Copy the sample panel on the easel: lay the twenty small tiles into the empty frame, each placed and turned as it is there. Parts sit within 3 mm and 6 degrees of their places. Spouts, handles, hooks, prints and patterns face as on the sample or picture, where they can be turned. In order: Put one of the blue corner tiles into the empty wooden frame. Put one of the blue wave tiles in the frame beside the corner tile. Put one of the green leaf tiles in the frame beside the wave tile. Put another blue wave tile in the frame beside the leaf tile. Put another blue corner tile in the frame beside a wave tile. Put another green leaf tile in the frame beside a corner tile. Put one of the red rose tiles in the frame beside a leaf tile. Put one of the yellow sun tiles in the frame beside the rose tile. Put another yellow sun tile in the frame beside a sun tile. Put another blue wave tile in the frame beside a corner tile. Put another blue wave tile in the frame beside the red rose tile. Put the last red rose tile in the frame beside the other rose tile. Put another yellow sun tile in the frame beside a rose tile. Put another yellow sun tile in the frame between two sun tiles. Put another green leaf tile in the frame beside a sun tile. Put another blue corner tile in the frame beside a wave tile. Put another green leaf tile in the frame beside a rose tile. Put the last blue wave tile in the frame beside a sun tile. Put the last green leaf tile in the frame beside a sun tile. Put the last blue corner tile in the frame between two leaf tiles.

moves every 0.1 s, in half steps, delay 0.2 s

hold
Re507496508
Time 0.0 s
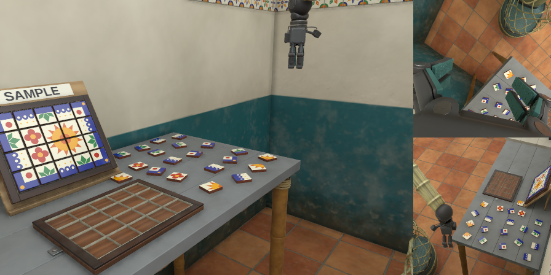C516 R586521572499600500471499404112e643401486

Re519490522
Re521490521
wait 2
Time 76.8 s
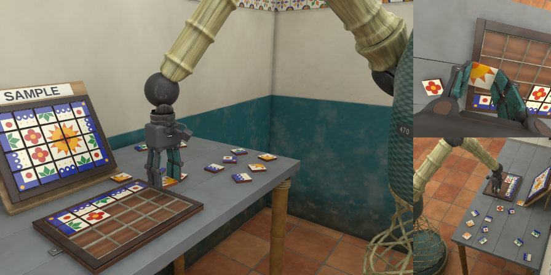C516 R466582442498600496431496428049e545438461

R416510447497490505500e460558493
R441512463497494505500
R465512481
R485508492499498502500
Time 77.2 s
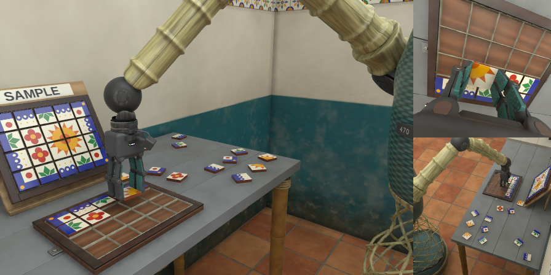C516 R446584430496600494437493422049e537450458

R497502497
hold
hold
hold
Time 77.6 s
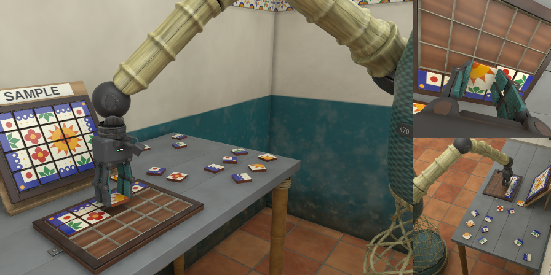C516 R443586428495600494438492422049e536452458

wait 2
R500506500
R500514500
R500520500
R502518499
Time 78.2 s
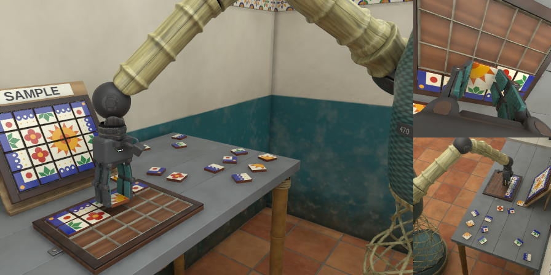C516 R443587428495600494438492422049e535453458

R502514499
R500510500
hold
R500502500498500501515
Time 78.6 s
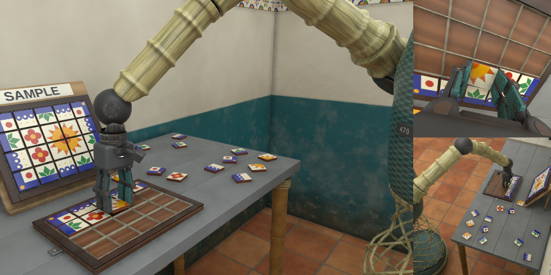C516 R443590428495600494438492422049e534455457

hold
R502498499500500500500
hold
hold
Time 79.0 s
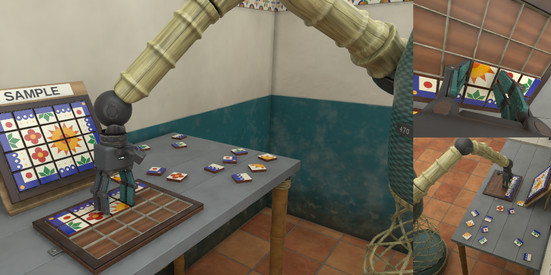C516 R443591428495600493438491422065e534455458

R500500500
hold
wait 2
R500494500
R501486502
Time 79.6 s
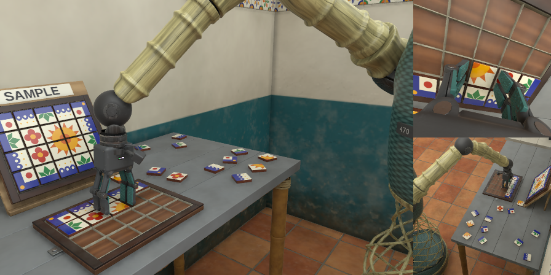C516 R443591428495600493438491422065e534455458

R499478511
R495474526502502499500
R489474555
R484476582503504497500
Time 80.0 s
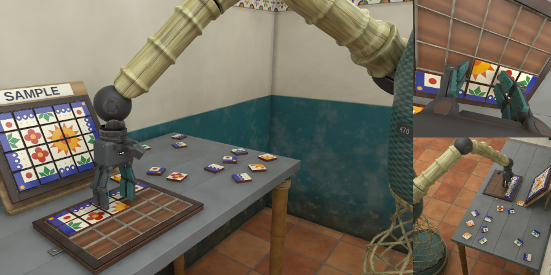C516 R443587431495600494438492422065e535453459

R480482604503504495500
R477492615505504496500
R477500621505504496500
R478506617505504496500
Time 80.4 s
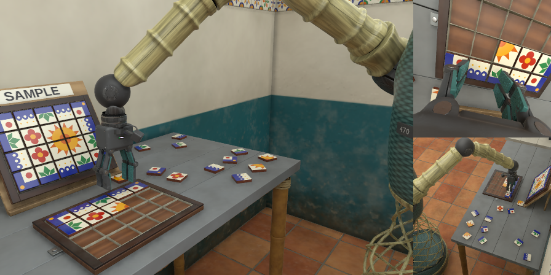C516 R439583452497600496436495424065e534451470

R480512610505504496500
R483520592503504497500
R487522564504504499500
R494520537
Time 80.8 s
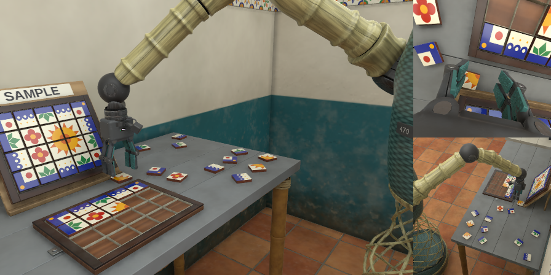C516 R434586476500600499433499425065e530455482

R498514515
hold
R500502500
hold
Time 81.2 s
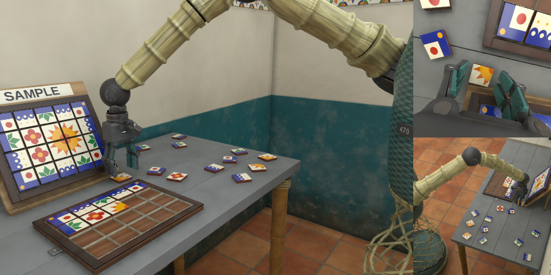C516 R433589481500600500433500426065e528457484

hold
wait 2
R499508498
R501516498
R502522499
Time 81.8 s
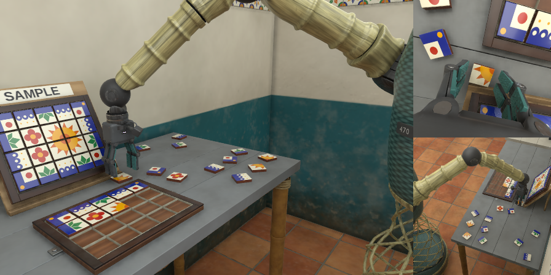C516 R433590481500600500433500426065e528458484

R500520500500498500500
R500516500
R500510500
R502506499
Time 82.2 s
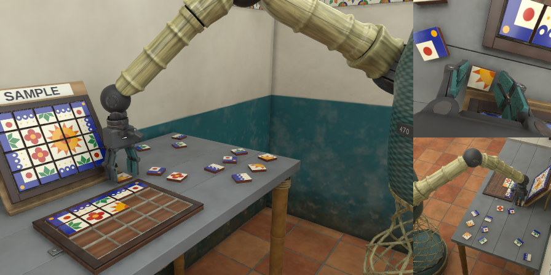C516 R433594481500600500433500426065e527460484

hold
hold
R500500500500500500478
hold
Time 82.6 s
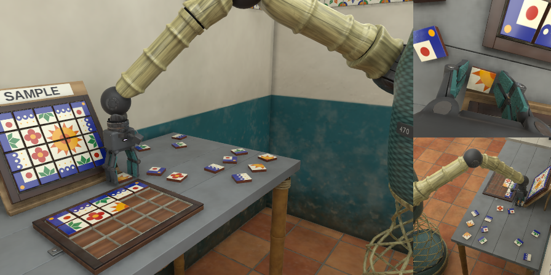C516 R433595481500600500433500426065e527461483

hold
hold
hold
R500498500500500500492
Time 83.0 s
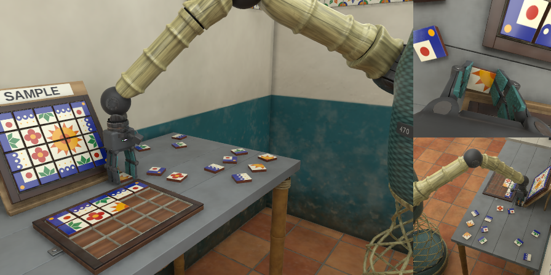C516 R433595481500600500433500426050e526461484

hold
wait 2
R501490498
R501480496
R506468486
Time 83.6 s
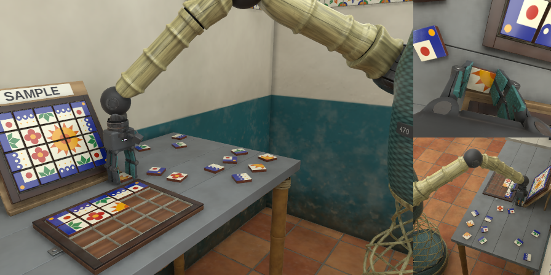C516 R433595481500600500433500426049e527461484

R516460470498500501500
R528456440497498503500
R543462410497496503500e532450466
R554474384497494503500
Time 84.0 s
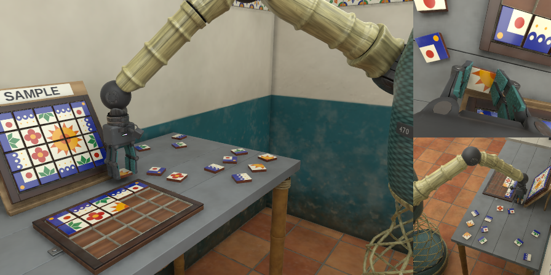C516 R435588476499600499433499426049e531453480

R559488374495494504500
R557500381493494504500
R549504396
R535508427496498501500
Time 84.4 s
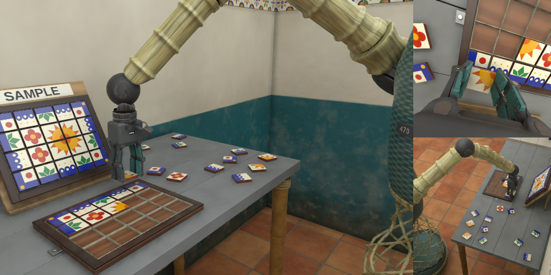C516 R447583451496600496437494423049e538445469

R521510456496498501500
R508508483
R501506498
R500502500
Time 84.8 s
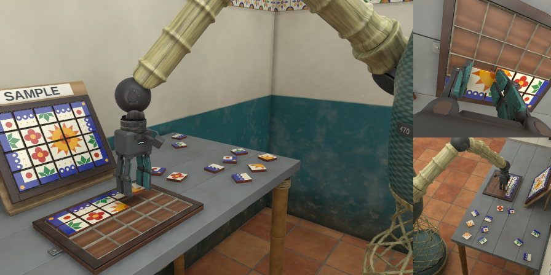C516 R453585437494600493438491422049e540444463

hold
hold
hold
hold
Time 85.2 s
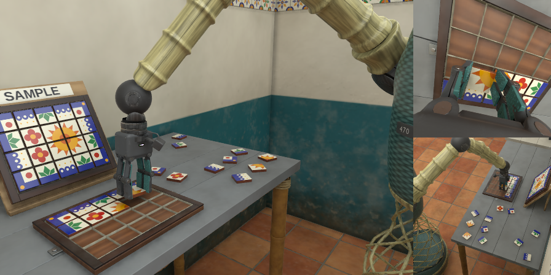C516 R453586437495600493438491422049e540444463

R502506499
R502514499
R500518500
R500518500
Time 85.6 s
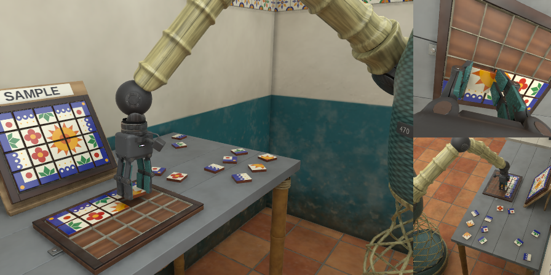C516 R454587437495600493438491422049e539445463

R500514500
R502508499
R500504500
R500502500500500500515
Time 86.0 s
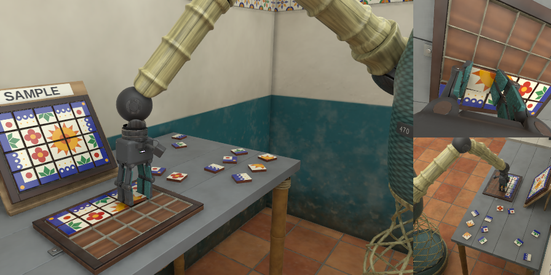C516 R454590437495600493438491422049e538447463

hold
hold
hold
hold
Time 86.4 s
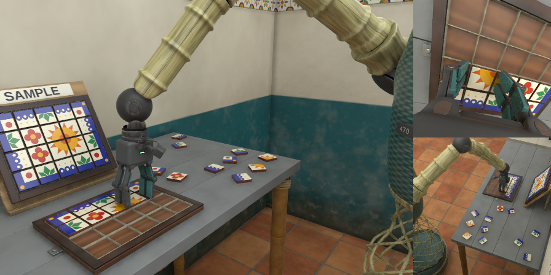C516 R454591437495600493438491422065e538447463

hold
R502492499
R501484502
R501476512
R502470529
R505468561502498499500
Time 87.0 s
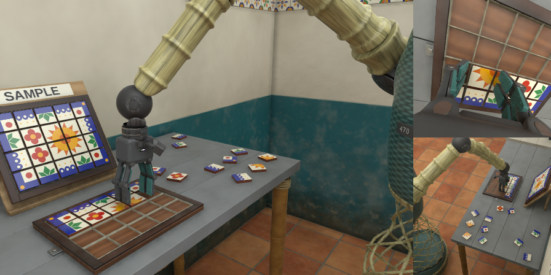C516 R454588438495600493438491422065e539445464

R508470591
R508480614501498498500
R508490627501496498500
R509500633
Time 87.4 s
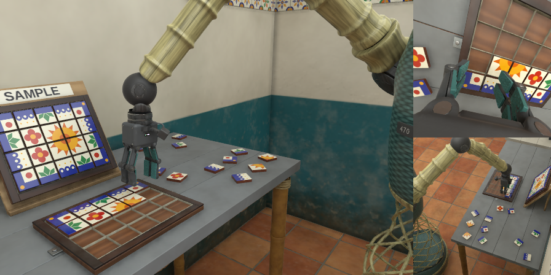C516 R455582456495600494439492421065e541439475

R509500633502498499500e505492590
R509498633504498499500e507494588
R511498632504496499500e508498583
R509500633
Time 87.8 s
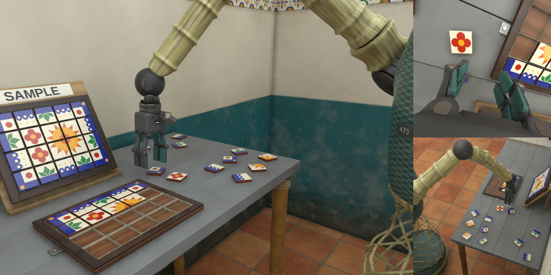C516 R457582486496600495441493420065e542437495

R509500633501498498500
R509498633503498497500
R509498633504498499500
R509500631504496499500
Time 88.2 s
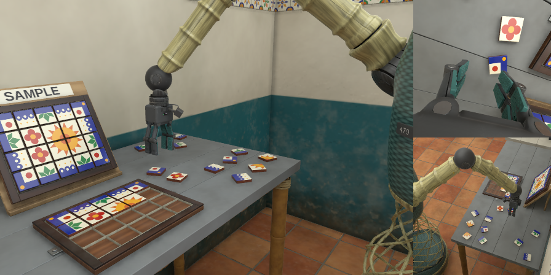C516 R459582515497600496442495418065e545437514

R511500630
R509500633502498499500
R509500633504496499500
R509498631e518522576
